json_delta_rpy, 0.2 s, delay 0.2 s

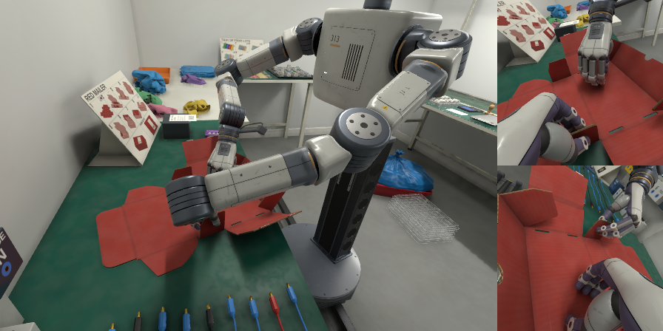R 485 -36 17, 1 0 -100, 64 76 1, 40, tips 15 19 124, 21 74 125, 4 75 125, -12 75 122, -28 77 109. L 592 121 48, -40 -1 -92, -3 100 0, 0, tips 15 -39 124, 21 -52 124, 4 -53 126, -12 -53 122, -27 -50 109. Base. Camera 773 556 496, -45 -73 -52, -87 49 6

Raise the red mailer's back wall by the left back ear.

{"right": {"grip": 0.44}, "left": {"position": {"x": -4.5, "y": -0.5, "z": 2.2}, "rotation": {"roll": 0.1, "pitch": -3.0, "yaw": -0.2}}}
